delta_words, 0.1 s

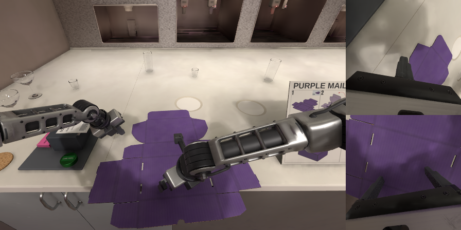R 14 480 277, -21 93 31, 83 0 55, 110. L -220 476 490, 25 86 45, 81 -44 39, 0. Base. Head -1 38. Camera 509, 0 62 79, 100 0 0

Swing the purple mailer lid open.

R right 7 down 13 near 1 tipaway 2 cw 1 open 1 L right 0 open 1 B500500500
